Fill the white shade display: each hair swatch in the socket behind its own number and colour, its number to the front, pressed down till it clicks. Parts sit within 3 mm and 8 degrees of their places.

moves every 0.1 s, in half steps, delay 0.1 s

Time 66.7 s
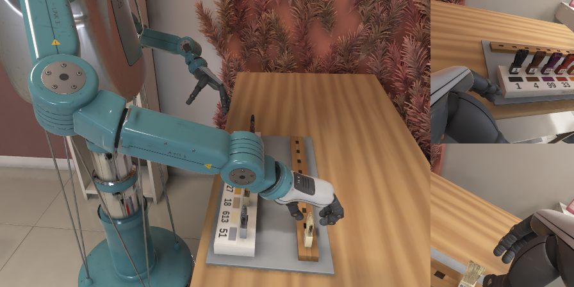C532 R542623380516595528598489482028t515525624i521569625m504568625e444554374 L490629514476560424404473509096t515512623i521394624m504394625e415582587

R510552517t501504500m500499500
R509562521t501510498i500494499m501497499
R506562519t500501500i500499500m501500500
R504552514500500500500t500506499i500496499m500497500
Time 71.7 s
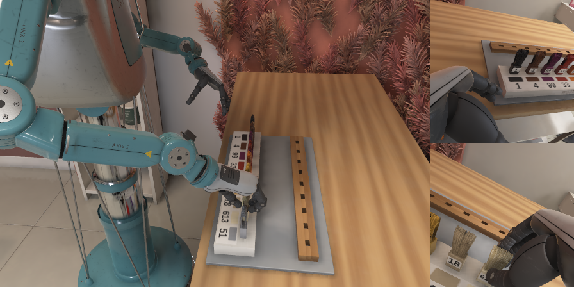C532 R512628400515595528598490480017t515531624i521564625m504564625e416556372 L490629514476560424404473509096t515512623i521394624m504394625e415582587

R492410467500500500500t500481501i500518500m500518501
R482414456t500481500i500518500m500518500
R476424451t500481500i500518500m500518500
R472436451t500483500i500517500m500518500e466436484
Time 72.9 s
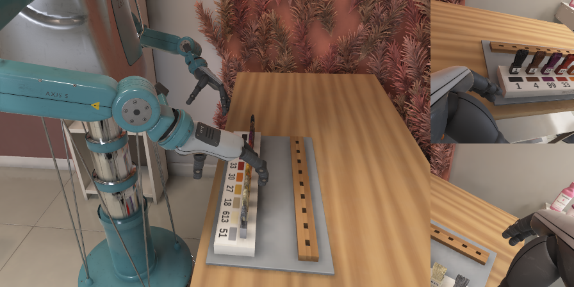C532 R503598382515595528598490480096t515488623i521606624m504606626e404533363 L490629514476560424404473509096t515512623i521394624m504394625e415582587

hold
hold
hold
hold
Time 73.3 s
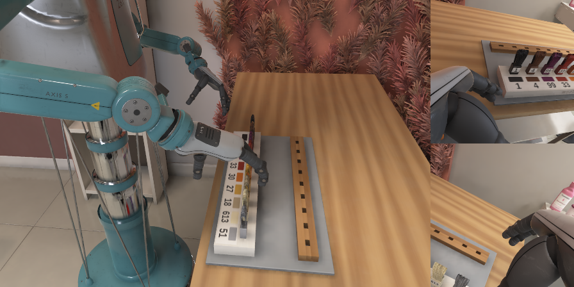C532 R503598382515595528598490480096t515488623i521606624m504606626e404533363 L490629514476560424404473509096t515512623i521394624m504394625e415582587

hold
hold
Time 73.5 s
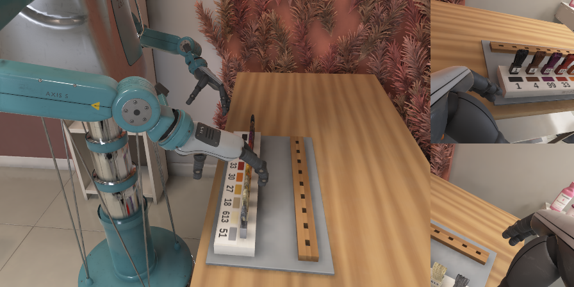C532 R503598382515595528598490480096t515488623i521606624m504606626e404533363 L490629514476560424404473509096t515512623i521394624m504394625e415582587

hold
hold
hold
hold
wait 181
done
